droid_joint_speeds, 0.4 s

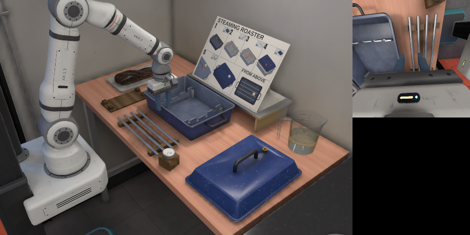R joints 5 10 122 0 48 -95, 466 -37 1016, 0 0 -100, -100 0 0, 35. Torso joints 504. Base. Camera -194 -1014 1781, 49 66 -57, 80 -60 -2

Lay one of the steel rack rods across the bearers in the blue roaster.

[-0.10, 0.11, 0.09, 0.00, -0.20, 0.10, 0.74, 0.000, 0.000, 0.000, 0.000]
